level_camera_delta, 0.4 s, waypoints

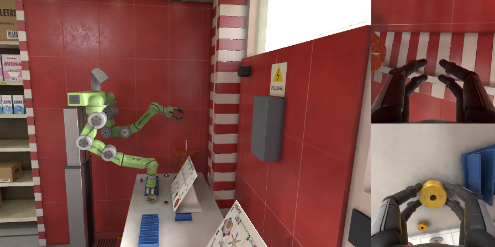R -235 840 1635, 0 100 0, 15 0 99, 40, tips 19 -28 146, 18 28 146, -18 29 146, -18 -28 146. L -37 275 1989, 81 26 52, 22 -97 14, 23, tips 19 19 146, 18 -20 147, -18 -20 147, -18 20 147. Base. Camera 864, 0 17 98, 100 -1 0

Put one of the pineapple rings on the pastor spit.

R500485500500500500485t500512496i500482495m500481495r500518495 L500500500500500500501t500500501i500500500m500499500r500500500
